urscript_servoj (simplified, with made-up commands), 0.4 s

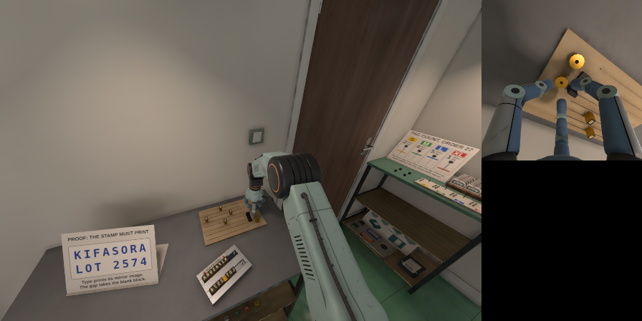R joints 10 47 75 2 52 -104, 589 -102 54, -1 1 -100, -5 100 1, 34, tips 0 -25 147, 22 12 147, -22 12 146. Torso joints 301. Base. Camera 55 177 726, 80 -31 -52, -36 -93 0
servoj([0.1713, 0.8265, 1.3174, 0.0346, 0.9020, -1.8145])
rq_move(194)
set_thumb([0.000, -0.025, 0.147])
set_index([0.022, 0.012, 0.147])
set_middle([-0.022, 0.012, 0.146])
set_torso([0.301])
set_base([0.000, 0.000, 0.0000])

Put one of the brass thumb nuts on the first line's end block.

servoj([0.1706, 0.8301, 1.3118, 0.0273, 0.9019, -1.8048])
rq_move(196)
set_thumb([0.000, -0.024, 0.147])
set_index([0.022, 0.012, 0.146])
